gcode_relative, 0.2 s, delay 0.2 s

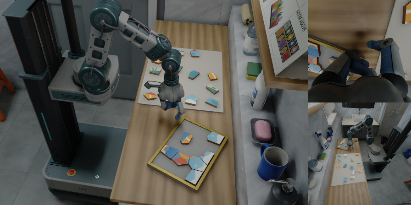R 467 -141 70, 4 -3 -100, 67 74 0, 0, tips 0 22 127, 41 0 158, 0 -18 94, -41 0 158. Base. Camera 536 -1071 1047, -11 70 -71, 99 17 2

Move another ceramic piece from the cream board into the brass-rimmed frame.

G91 G1 X-34.9 Y37.4 Z-3.3 A0.1 B0.5 C-2.1 S0.0
